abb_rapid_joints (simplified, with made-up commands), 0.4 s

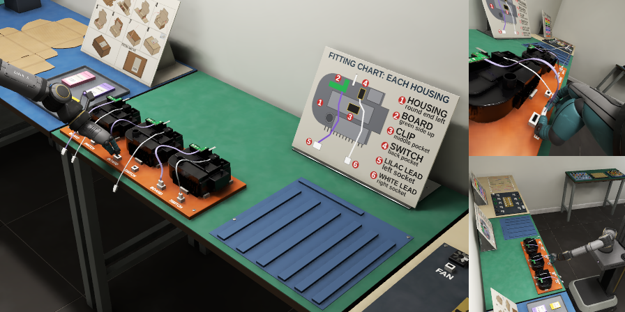R joints -51 62 -51 96 -2 30 122, 567 -22 41, 41 -3 -91, -1 -100 3, 5, tips 14 26 91, 15 49 92, 5 38 53. Torso joints 550. Base. Camera -292 -1432 1079, 57 61 -55, 73 -69 -1
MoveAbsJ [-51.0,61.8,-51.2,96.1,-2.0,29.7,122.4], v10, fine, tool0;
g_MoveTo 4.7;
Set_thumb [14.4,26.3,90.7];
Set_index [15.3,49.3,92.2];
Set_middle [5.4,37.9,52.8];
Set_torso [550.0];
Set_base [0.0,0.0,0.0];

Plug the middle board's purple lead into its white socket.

MoveAbsJ [-50.0,64.2,-51.0,93.7,-1.4,29.0,123.7], v40, fine, tool0;
g_MoveTo 0.0;
Set_thumb [16.9,45.8,79.4];
Set_index [19.1,31.3,79.8];
Set_middle [5.5,37.9,52.7];
Set_base [-0.1,0.1,0.0];
